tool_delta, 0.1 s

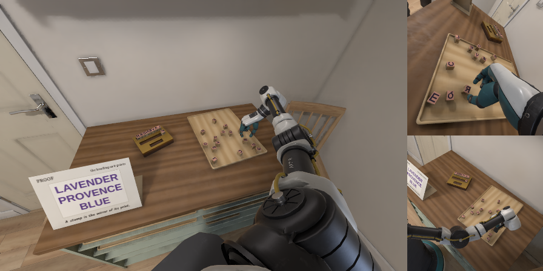R 243 559 589, 0 100 -8, -100 0 -2, 18, tips 15 24 125, 15 70 125, 7 44 74, -10 40 66, -22 39 60. Base. Head -40 42. Camera 1470, 1 69 72, 100 -1 0

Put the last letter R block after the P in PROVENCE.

R501501500500500500500t500500500i500500500m500500500r500500500l500500500 B500500500 E501500
